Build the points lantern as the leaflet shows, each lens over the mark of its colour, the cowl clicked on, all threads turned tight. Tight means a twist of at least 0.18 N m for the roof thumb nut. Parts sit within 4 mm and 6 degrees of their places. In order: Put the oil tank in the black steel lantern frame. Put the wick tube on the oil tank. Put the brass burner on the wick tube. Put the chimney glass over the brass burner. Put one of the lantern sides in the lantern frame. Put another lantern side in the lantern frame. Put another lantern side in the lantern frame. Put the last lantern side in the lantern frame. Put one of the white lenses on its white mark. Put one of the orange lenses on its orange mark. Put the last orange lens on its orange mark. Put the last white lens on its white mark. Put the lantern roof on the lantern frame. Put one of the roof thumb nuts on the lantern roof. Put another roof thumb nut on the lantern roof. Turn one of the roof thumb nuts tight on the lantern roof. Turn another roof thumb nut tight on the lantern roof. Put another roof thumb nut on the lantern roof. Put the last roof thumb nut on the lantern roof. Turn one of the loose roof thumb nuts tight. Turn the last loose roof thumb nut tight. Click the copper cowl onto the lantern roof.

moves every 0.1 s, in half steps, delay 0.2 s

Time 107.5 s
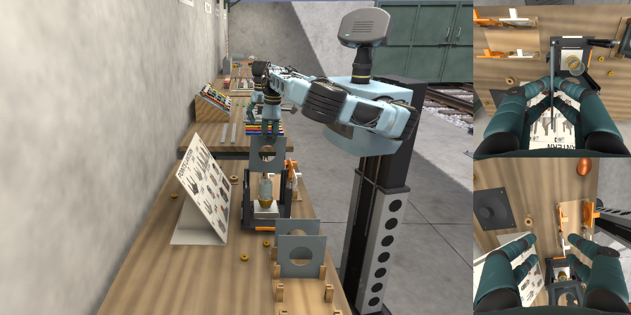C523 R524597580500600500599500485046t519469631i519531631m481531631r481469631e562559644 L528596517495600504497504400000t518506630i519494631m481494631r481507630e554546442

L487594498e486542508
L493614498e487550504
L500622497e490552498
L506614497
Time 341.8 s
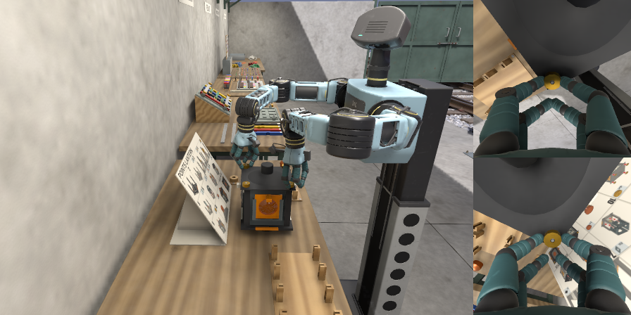C523 R506622522497600508408500460024t518481631i519520631m481512631r481488631e545565585 L547622477507600495562500579017t519517629i519483630m481495626r481505626e560555406

R523498498500642500500t500526487i500460475m500471479r500529479 L480498497501650501500
R523498495500644500500t500526487 L479498501501650501500e501502499
R519498490499644501500 L480498505501650501500
R517498489499644501500 L483498511500648500500
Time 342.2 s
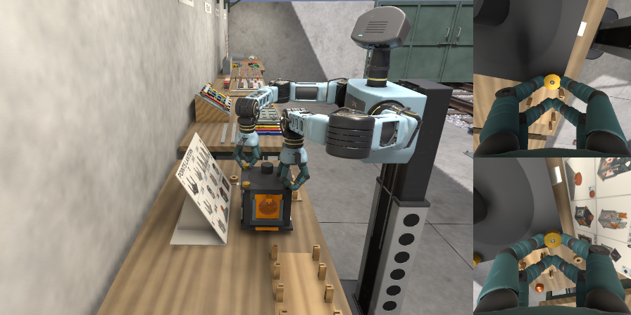C523 R509622521503600508408500539018t519484630i519518631m481505627r481495627e545566584 L544622475501600492600500506017t519517629i519483630m481496627r481505626e560555407

R514498486500644500500 L484498515500648500500
R510498485500644500500 L487498518500648500500e499500501
R506498483500644500500 L492498521500650500500e500496500
R503498483499644501500 L495498524500650500500
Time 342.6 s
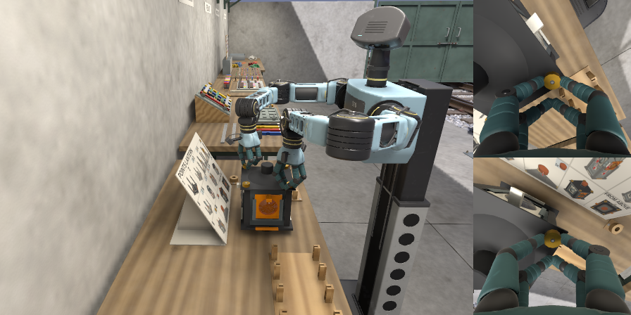C523 R512622519508600504466499594018t519484630i519518631m481505627r481495627e545567585 L540622476494600495571500429017t519517629i519483630m481496627r481505626e560555406

R498498483499644501500 L501498524500650500500
R496498484499640501500e499494499 L504496524500644500500
R495498489499622499500e500496500 L508496520500626500500
R495498491497604500500 L510496516500606500500
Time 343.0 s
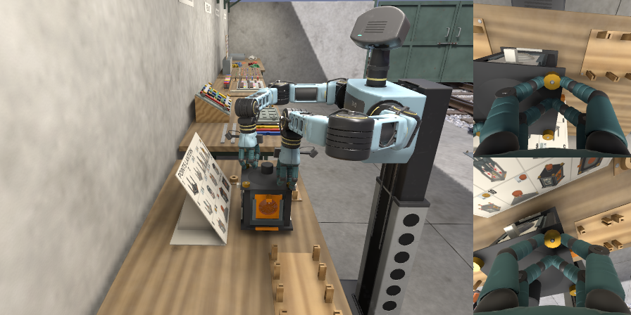C523 R511622515507600497546499589018t519484630i519517631m481505627r481495627e545568584 L539622480492600501493500400017t519517629i519483630m481496627r481505626e560555406

R494498494499588501500 L511498514501590501500
R493498496500582500500 L511498512501582501500e498498504
R494498497500580500500 L513496510500580500500
R493498498500580500500 L514496509500578500500
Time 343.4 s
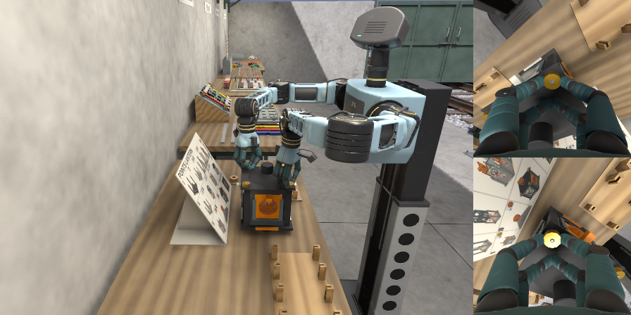C523 R509622514504600493588500548018t519484630i519517630m481505627r481495627e545567585 L540622483494600506437500423017t519517629i519483630m481496627r481505626e560557406

R493498498499580501500 L513498507500578500500
R493498501499580501500 L514498506500578500500
R493498501499580501500 L515498505500580500500
R493498501500576500500 L514496503500576500500
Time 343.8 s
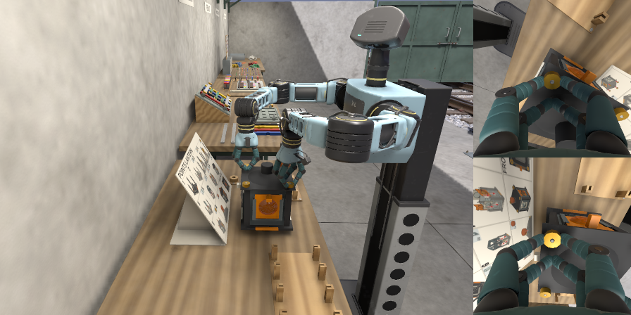C523 R507622513501600492600499504018t518483630i519517630m481505627r481495627e545567584 L541622484497600508409501458017t519516629i519483630m481496627r481505626e560557406

R496498501500554500500 L511496503500556500500
Lt498475488i501540474m500525482
hold
hold
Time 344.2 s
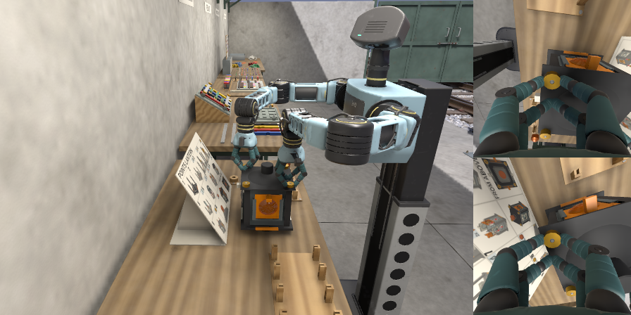C523 R506622513498600492594499467018t518483630i519517631m481505627r481495627e545566585 L543622485500600509400501495017t520517629i519483631m481496627r481505626e560558406

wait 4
L504496502
hold
hold
Rt501514494i500478490m500485491r500515491 Lt500487495i501522490m500514492r500486492
R503496500t500499500i500499500m500501500r500501500 L504494502t500499500i500499500m500501500r500501500
R503494500t500498500i500502500m500502500r500498500 Lt500502500i500498500m500498500r500502500
R503494500t500497500i500504500m500504500r500496500 L504494502t499504500i500496500m500496500r500503500
R503494500t500491500i500510500m500514501r500485501 L504494502t499508500i500492500m500486502r500512502
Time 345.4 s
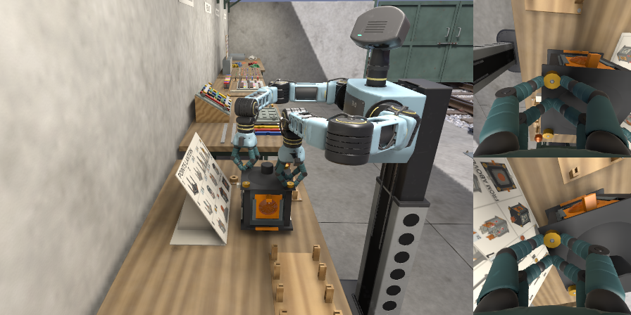C523 R506622513498600492594499465020t518482630i519518631m481506628r481495628e545566585 L543621485500600509400501497019t520518630i519482631m481495627r481506627e560558406

R503494503t501479500i500520500m500525503r500475503 L503492500t499510500i500492500m500484503r500515503
R501488501t501484500i500514500m500523503r500476503 L503482500t500506501m500485503r500514503e503484500
R501480501t501492500m500517502r500483502 L501466499t500501501m500490502r500510502e506480497
R501470501 L502432493499498501500i500499500m500494501
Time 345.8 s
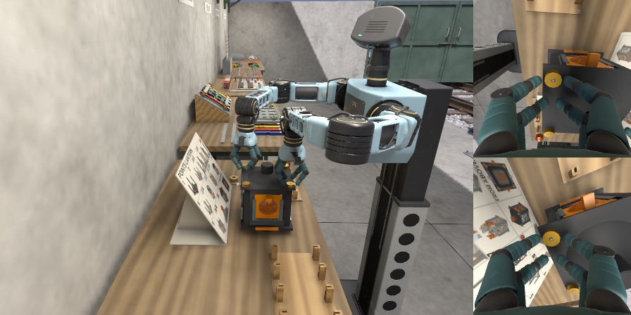C523 R506621513498600492593500464040t518471631i519528631m481518629r481482629e545566585 L544620485500600509400501498034t519526630i519476631m481484629r481516629e560557406

R506462506500502500500t500501500r500495500 L503402480499494501500m500496501r500504501
R512468519500504500500 L505388448497488500500
R522480537500508500500m500502500 L507394412494480500500
R535490566503514500500 L510422374493472498500
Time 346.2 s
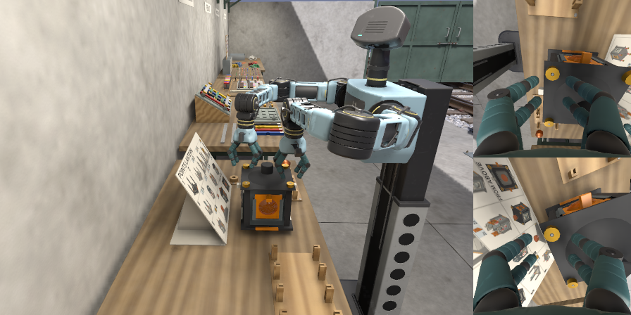C523 R506617513498600492593499464057t519463631i519536631m481534631r481466631e545564585 L543611483500600508400500497038t519527631i519473631m481475631r481525631e562553405

R549496592503518500500m500501500 L513452349490466498500
R560498614503522497500 L512476342490464496500
R567500630503526497500 L513490349489464497500
R571500637503528497500 L511498381492472497500
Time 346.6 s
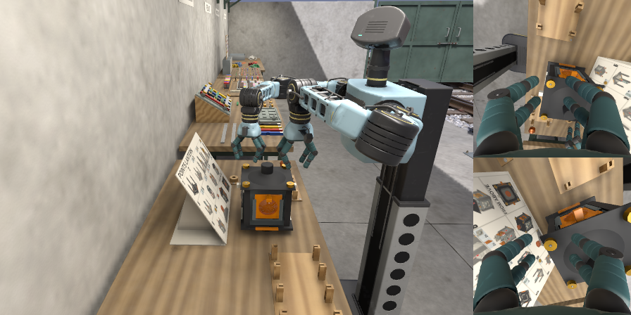C523 R510614522496600493591500458057t519463631i519536631m481536631r481464631e547563594 L544597465499600506401500483038t519527631i519473631m481474631r481527631e577553394

R571500640503528497500 L509500417492480497500
R574500640504528496500 L504500455
R572500642504528496500 L502500479
R574502640504528496500 L500500494497498500500
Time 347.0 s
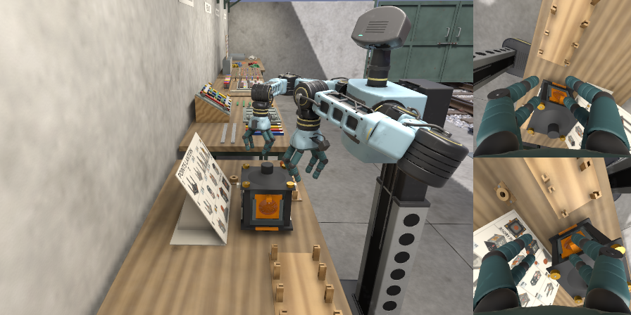C523 R521614543496600494583500445057t519463631i519536631m481536631r481464631e559564615 L546596444500600502406500466038t519527631i519473631m481474631r481527631e594560386

R572504639503528494500
R574514637503528494500
R572530639503528494500
R572556639504528496500
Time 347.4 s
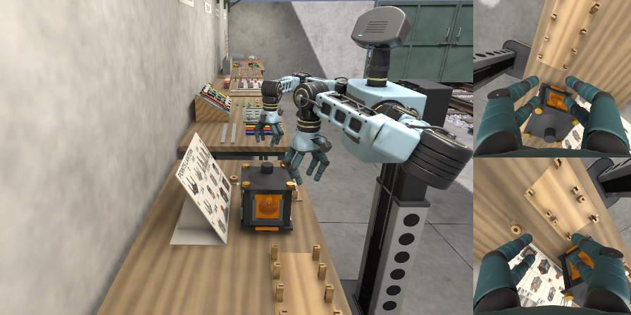C523 R533614566496600496574500432057t519463631i519536631m481536631r481464631e579565631 L545596441500600500407501464038t519527631i519473631m481474631r481527631e595560386

R572580639504528496500 L503500500
R572604639504528496500
R574618637503528497500e634496501
R572624633503528497500e612492492
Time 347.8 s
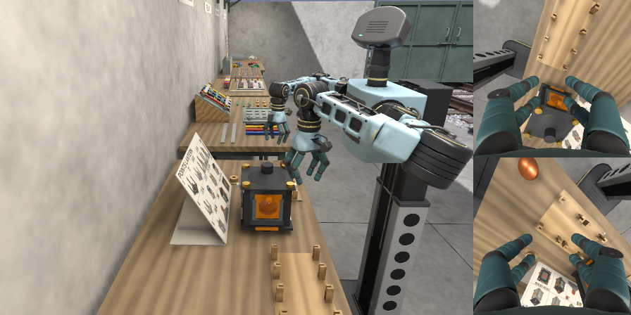C523 R544622589498600498562499421057t519463631i519536631m481536631r481464631e604566639 L546596441500600500407500464038t519527631i519473631m481474631r481527631e595560386

R568624626503526497500e584494489 Le499496501
R559614607503522497500
R545602584504516499500
R531578553
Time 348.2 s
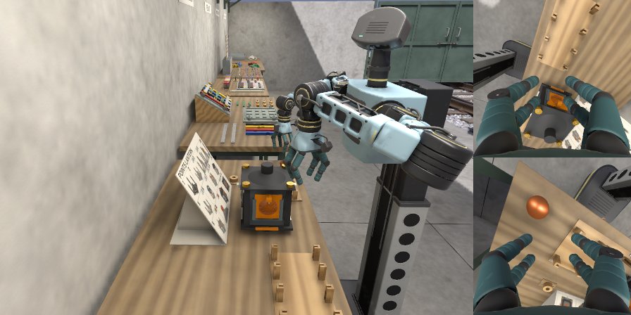C523 R556642611499600498548499412057t519463631i519536631m481536631r481464631e624565639 L546596441500600500407500464038t519527631i519473631m481474631r481527631e595560386

R518552527503506500500
R508526511
R503510503
hold
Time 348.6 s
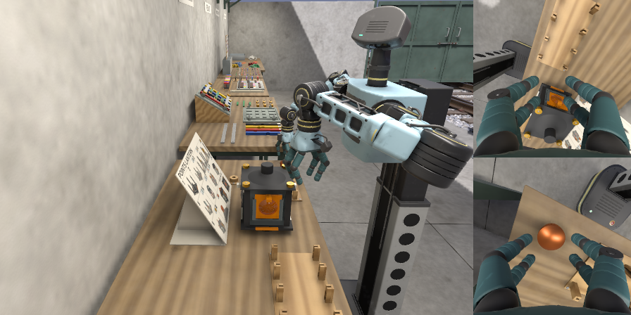C523 R562657622500600499542499409057t519463631i519536631m481536631r481464631e626564638 L546596441500600500407500464038t519527631i519473631m481474631r481527631e595560386

hold
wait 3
R500500497 L501500499
hold
hold
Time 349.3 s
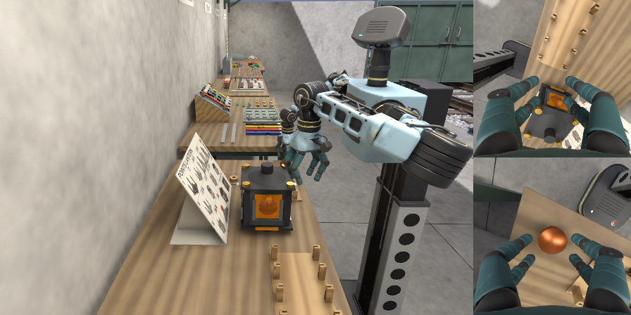C523 R562658622500600500541500409057t519463631i519536631m481536631r481464631e626564638 L546596441500600500407500464038t519527631i519473631m481474631r481527631e595560386

L501500499
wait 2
R501518499t500503500i500495500m500495500r500505500
R501536499t500511498i500483497m500483497r500517497
R501544499t500505500i500493499m500493499r500507499
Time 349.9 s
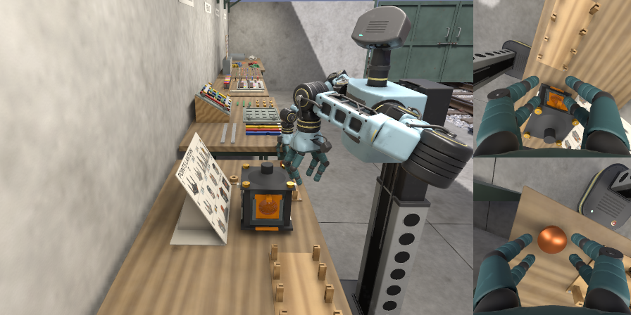C523 R561658622500600500541500409057t519463631i519536631m481536631r481464631e625564638 L545596441500600500407500464038t519527631i519473631m481474631r481527631e595560386

R503538500t500499500i500502500m500503500r500497500
R503524500t500496501
Ri500507501m500507501r500493501
Rr500497501
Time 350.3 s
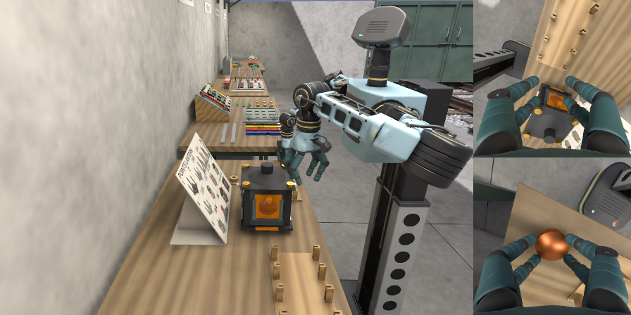C523 R561664622500600500541500409042t519469630i519528630m481528630r481472630e622565639 L545596441500600500407500464038t519527631i519473631m481474631r481527631e595560386

Ri500501500m500501500
hold
Rr500501500
Rt500510500i500489500m500489500r500511500
Rt500503500i500495500m500495500r500505499
Rt500503500r500504499
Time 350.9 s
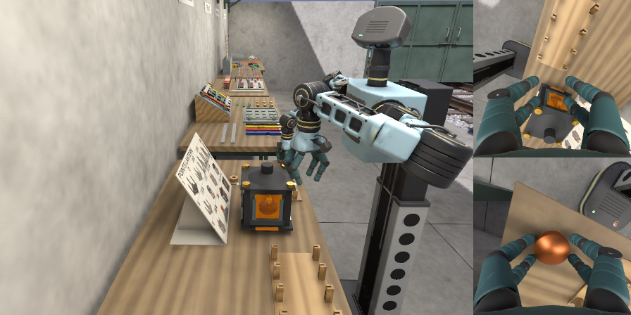C523 R561666622500600500541500409050t519467631i519533631m481534631r481466631e621566639 L545596441500600500407500464038t519527631i519473631m481474631r481527631e595560386

Rt500502499i500497499m500497499r500504499
Rt500507499i500491498m500490498r500511498
Rt500511497i500485496m500484496r500517496
R501494499t500511498i500483496m500483496r500518496
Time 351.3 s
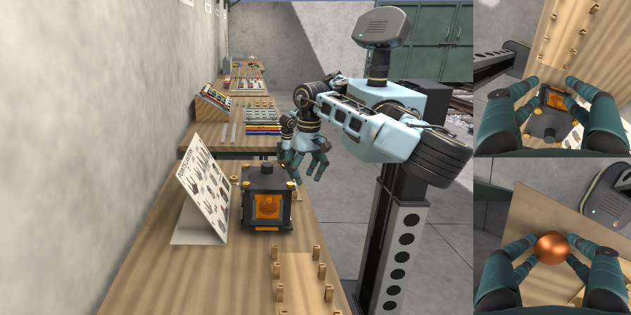C523 R561666622500600500541500409041t519472631i519528631m481529631r481471631e621566639 L545596441500600500407500464038t519527631i519473631m481474631r481527631e595560386

R501484499m500483496
R500462492501498501500r500516496
R498438480500494500500
R488410456500488500500
R479388429500482500500e510500499
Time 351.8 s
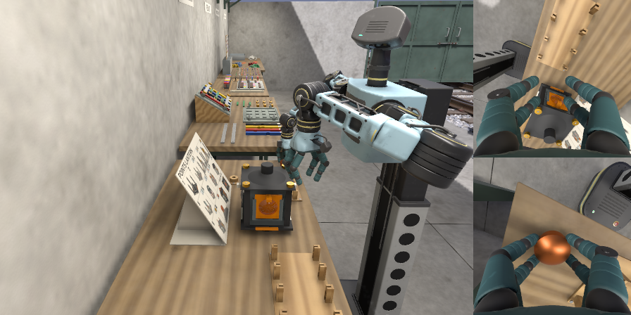C523 R561664622500600500541500409038t519473631i519527630m481528631r481473631e622565639 L545596441500600500407500464038t519527631i519473631m481474631r481527631e595560386

R471374400500476500500e489508503
R466368378500470500500
R463366363500466500500
R462366356500464500500
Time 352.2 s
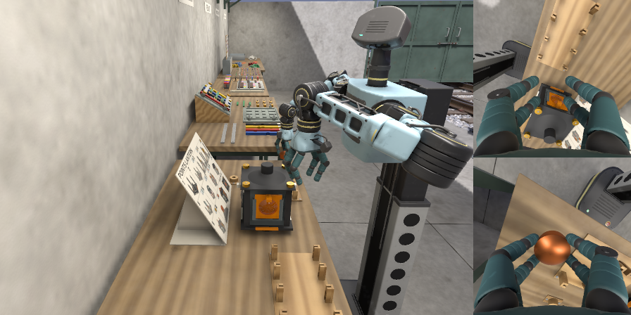C523 R558647612500600500549500413038t519473631i519527630m481528631r481473631e625565639 L545596441500600500407500464038t519527631i519473631m481474631r481527631e595560386

R461366355499464499500
R461366355499464499500
R462376354499464499500
R462394354499464499500e329468446
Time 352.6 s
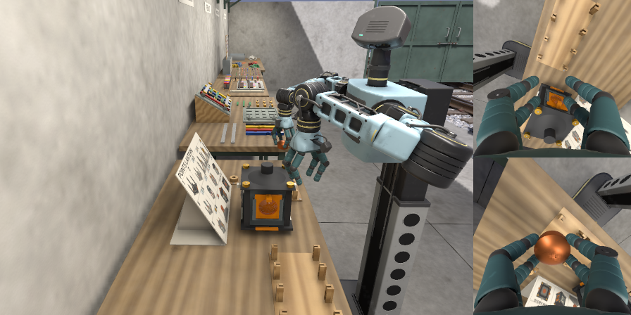C523 R552625590500600501565501424038t519473631i519527630m481528631r481473631e609566640 L545596441500600500407500464038t519527631i519473631m481474631r481527631e595560386

R462420354499464499500e336464427
R461446352499464501500e346464406
R461470352499464501500e362474397
R461486352499466501500e376482386
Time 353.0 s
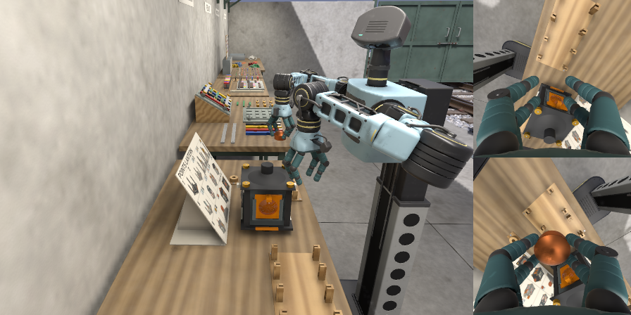C523 R545607566500600501579500438038t519473631i519527630m481528631r481473631e581561632 L545596441500600500407500464038t519527631i519473631m481474631r481527631e595560386

R462494354497466500500e394486380
R462498354497464500500
R462500354497464500500
R462500354499464501500
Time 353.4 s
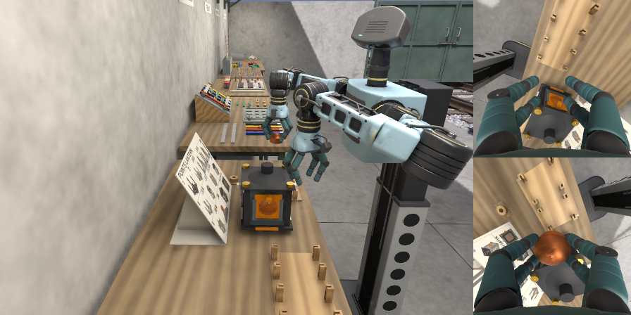C523 R537603542500600501589500455038t519473631i519527630m481528631r481473631e559558614 L545596441500600500407500464038t519527631i519473631m481474631r481527631e595560386

R462500356497466503500
R465500362497466503500
R470500379497470503500
R477500403497476503500
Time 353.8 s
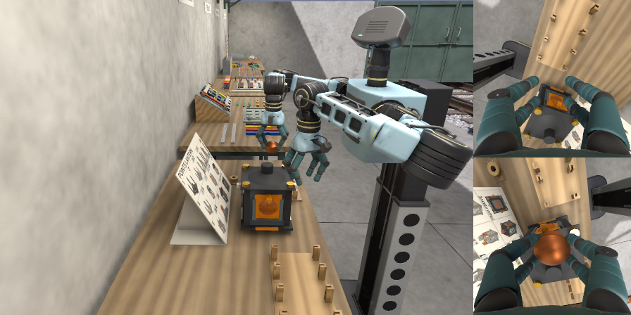C523 R531603518501600501597500474038t519473631i519527630m481528631r481473631e547556592 L545596441500600500407500464038t519527631i519473631m481474631r481527631e595560386

R484504435497484503500
R491508462
R496508484499496501500
hold
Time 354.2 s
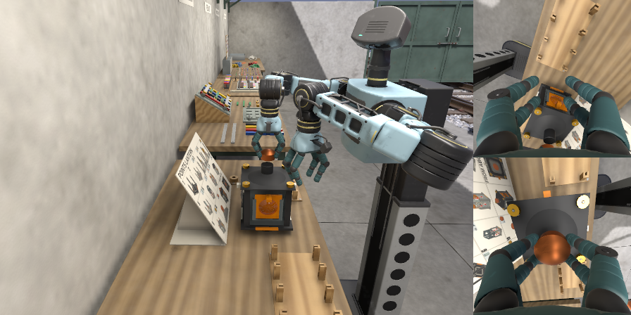C523 R526603501500600501599500488038t519473631i519527630m481528631r481473631e544556575 L545596441500600500407500464038t519527631i519473631m481474631r481527631e595560386

hold
R503500500
hold
hold
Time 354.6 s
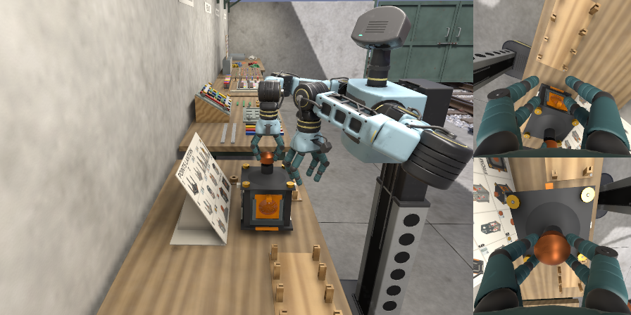C523 R525604498500600500600500490038t519473631i519527630m481528631r481473631e544556572 L545596441500600500407500464038t519527631i519473631m481474631r481527631e595560386

hold
hold
R503498506
hold
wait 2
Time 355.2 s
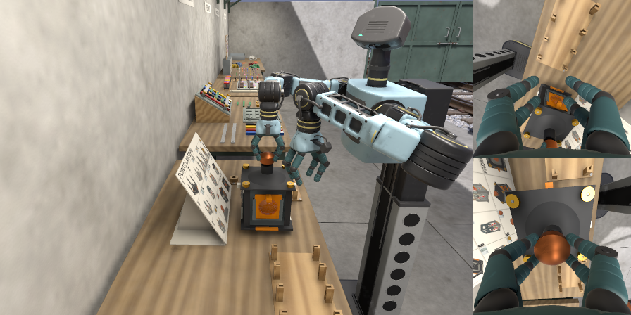C523 R525605498500600500600500490038t519473631i519527630m481528631r481473631e544556572 L545596441500600500407500464038t519527631i519473631m481474631r481527631e595560386

hold
R503502503t500518494i501473490m501472489r501528490
R504506504t500528489i500459480m500458479r500541480
R504510504500500497500t499530487i500456476m500455475r500544476
R503512503
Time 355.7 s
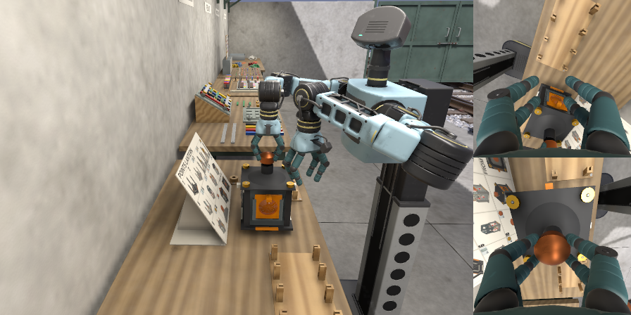C523 R525605499500600500600500490037t519474630i519527630m481527631r481473631e544556573 L545596441500600500407500464038t519527631i519473631m481474631r481527631e595560386

R503512503
R504512502
R504510502
R503510503
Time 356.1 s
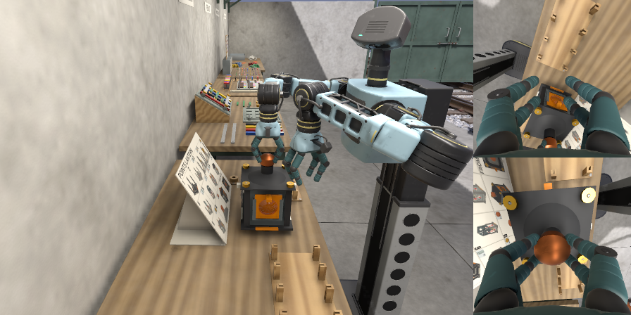C523 R525607499501600500600499490036t519475630i519526630m481527631r481474631e544558573 L545596441500600500407500464038t519527631i519473631m481474631r481527631e595560386

R501510501
R503512503
R503512503
R503512503
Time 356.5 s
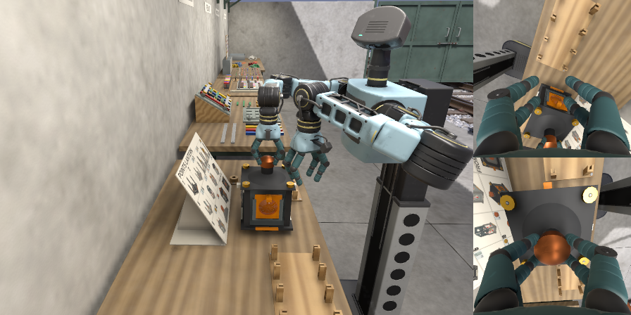C523 R525609499501600500600499490036t519475630i519526630m481527631r481474631e544558573 L545596441500600500407500464038t519527631i519473631m481474631r481527631e595560386

hold
R503504503
hold
hold
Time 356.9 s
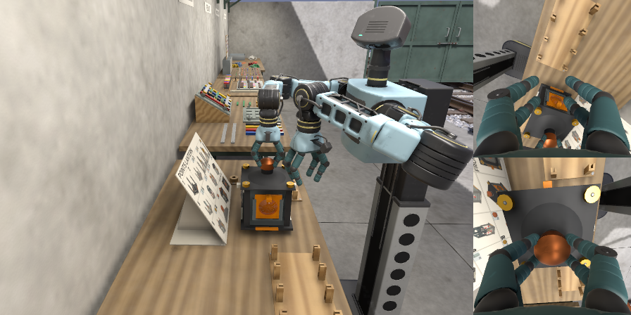C523 R525611499501600500600499490035t519475630i519526630m481527631r481474631e544559573 L545596441500600500407500464038t519527631i519473631m481474631r481527631e595560386

R503508503t499530486i501455474m501454473r501545474
R503516503i501455474m501454473r501545474
R503522503i501455473
R503528503m501454473r501545474
R503530503i500455474r500546473
R503532503
hold
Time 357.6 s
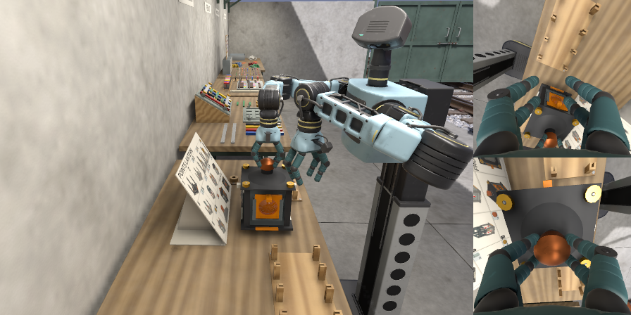C523 R525611499501600500600499490035t519475630i519526630m481526630r481474631e543560573 L546596441500600500407500464038t519527631i519473631m481474631r481527631e595560386

R503530503
R503522503
R503514503
R503506503
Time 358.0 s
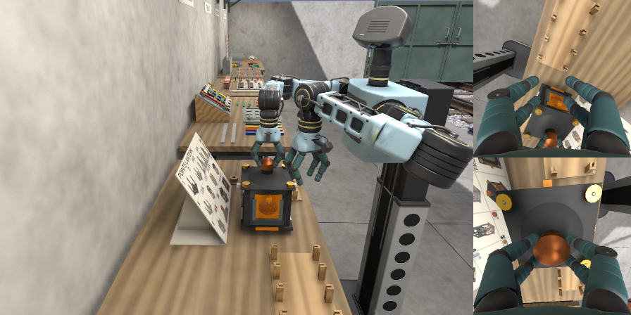C523 R525611499500600500600500490035t519474629i519526630m481526630r481474631e543560573 L546596441500600500407500464038t519527631i519473631m481474631r481527631e595560386

R503502503
R503500503
hold
hold
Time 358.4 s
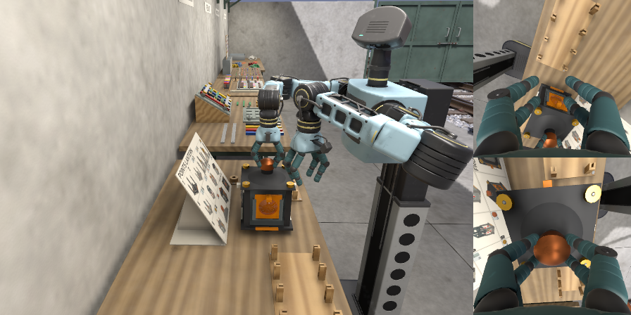C523 R525611499501600500600499490035t519475629i519526630m481526630r481474631e543560573 L545596441500600500407500464038t519527631i519473631m481474631r481527631e595560386

R503496503
R503494503
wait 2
R503494503
hold
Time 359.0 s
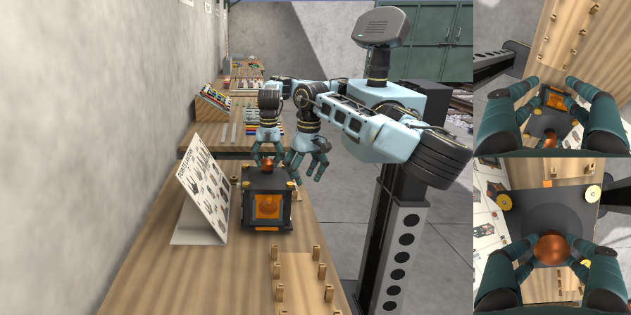C523 R525611499501600500600499490035t519475629i519526630m481526630r481474631e544560573 L545596441500600500407500464038t519527631i519473631m481474631r481527631e595560386

hold
R503492503t500516495i500474491m500474491r500526491
Rt500499500i500499500m500499500r500499500
R503490503t500498500i500502500m500502500r500498500
Rt500496500i500504500m500504500r500496500
R503492503t499493501i500507500m500507500r500493500
R503494503t499491501i500508500m500507500r500492500
R503484503t499494501i500505500r500494500
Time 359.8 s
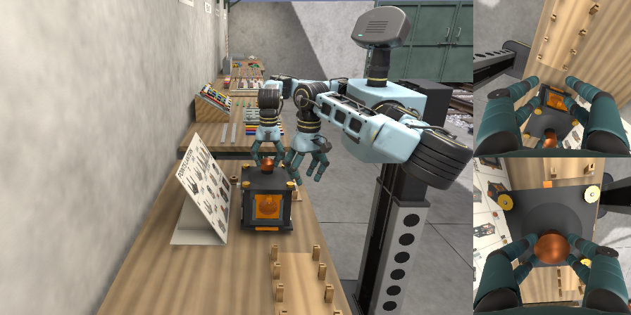C523 R525610499501600500600499490042t519471630i519529631m481530631r481470631e544559573 L545596441500600500407500464038t519527631i519473631m481474631r481527631e595560386

R503468503m500502500r500498500
R504446507
R505430517
R513438546501504501500
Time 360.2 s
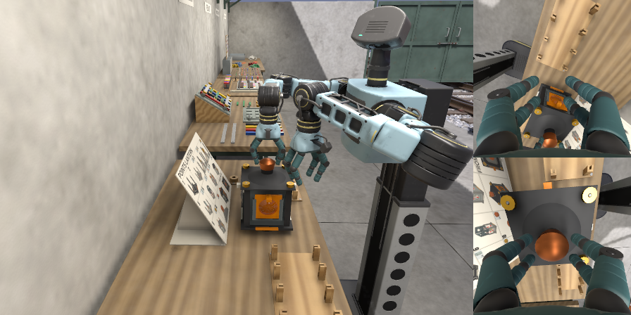C523 R525607499501600500600499490056t518464631i519536631m481536631r481464631e544558573 L545596441500600500407500464038t519527631i519473631m481474631r481527631e595560386

R522458581500508500500
R533480624500512500500
R541492658500516500500
R547498676500518500500
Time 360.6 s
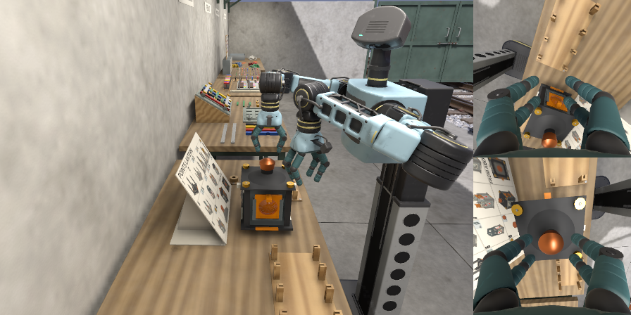C523 R527598504500600501599500488056t518464631i519536631m481536631r481464631e545554578 L545596441500600500407500464038t519527631i519473631m481474631r481527631e595560386

R550500682501518499500
R550500682501518499500
R550500682501518499500
R550500682501518499500
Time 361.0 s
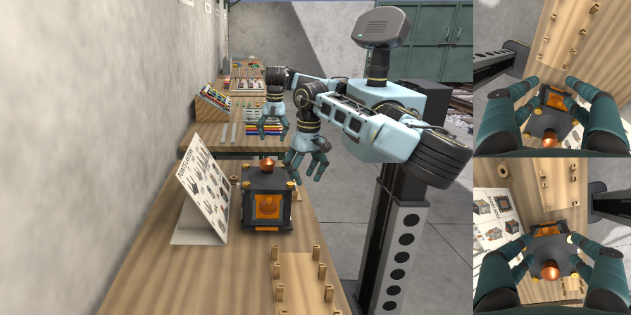C523 R533596531499600499598500479056t518464631i519536631m481536631r481464631e553555604 L545596441500600500407500464038t519527631i519473631m481474631r481527631e595560386

R550502682503518497500
R549502675503518497500
R545502662503516497500
R537502628503514497500
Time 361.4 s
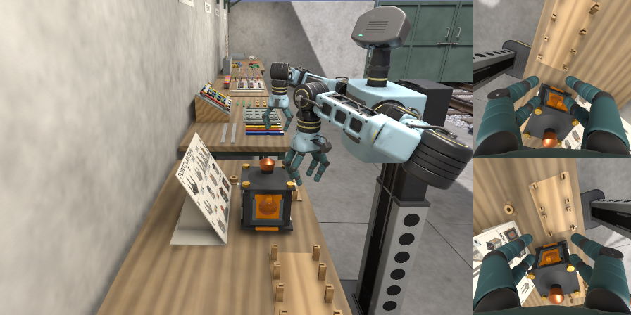C523 R541596561499600499595500470056t518464631i519536631m481536631r481464631e574559628 L545596441500600500407500464038t519527631i519473631m481474631r481527631e595560386

R528500590
R516500548
R507500521503502500500
hold
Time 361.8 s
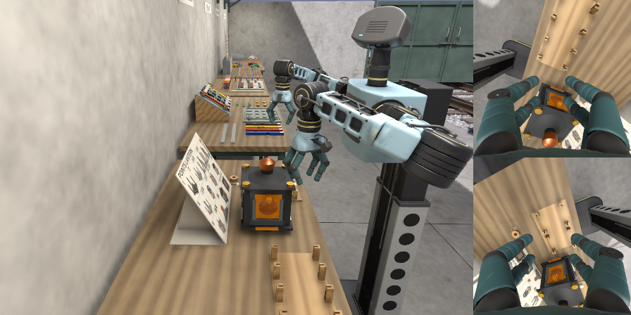C523 R548597584500600499592500462056t518464631i519536631m481536631r481464631e597562638 L546596441500600500407500464038t519527631i519473631m481474631r481527631e595560386

hold
hold
hold
hold
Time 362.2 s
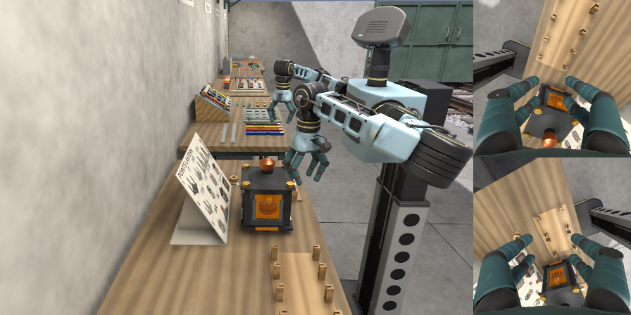C523 R548597586500600500592500461056t518464631i519536631m481536631r481464631e600562639 L545596441500600500407500464038t519527631i519473631m481474631r481527631e595560386

hold
R501500499
hold
hold
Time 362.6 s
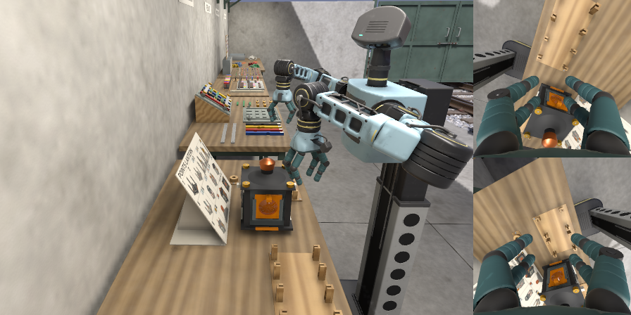C523 R548597586500600500592500461056t518464631i519536631m481536631r481464631e600562639 L545596441500600500407500464038t519527631i519473631m481474631r481527631e595560386

hold
hold
